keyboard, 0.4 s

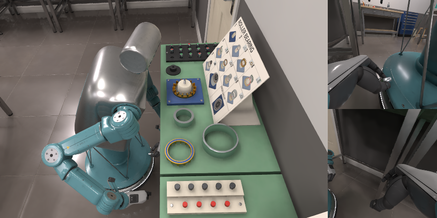R -149 1074 426, -1 90 43, 100 1 1, 42, tips 15 7 124, 15 86 125, 7 44 74. L -132 1354 809, -70 71 -7, -10 0 100, 5, tips 16 -32 125, 16 -59 126, 7 -44 67. Base. Camera 1637, -3 75 67, 100 4 0

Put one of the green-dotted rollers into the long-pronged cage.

R> x1 L> a1 r5 x5 thumb 0 4 1 index -1 -4 2 middle 0 0 -3
